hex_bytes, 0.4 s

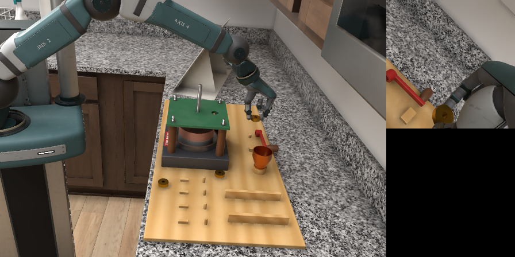R 229 488 978, -7 100 4, 99 6 13, 13, tips 15 27 124, 16 66 125, 7 45 63. Base. Camera 1556, 4 49 87, 100 -8 0

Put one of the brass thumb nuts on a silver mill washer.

A8453C5C18177F06FBFE7800800800800800800800800800800800800
